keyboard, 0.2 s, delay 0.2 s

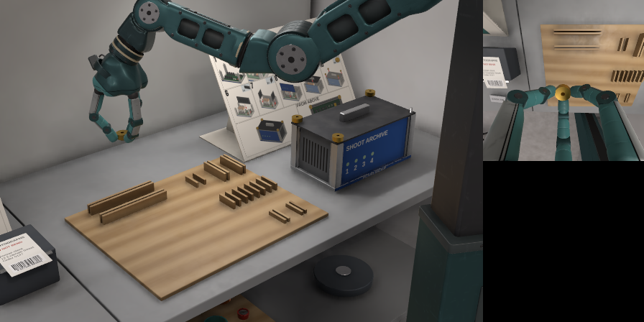R -226 581 1231, 0 100 1, 98 0 19, 18, tips 0 -22 152, 18 10 151, -9 5 152. Base. Camera 816, 0 46 89, 100 1 0

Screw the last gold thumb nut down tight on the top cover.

> d1 r2 w1 x15
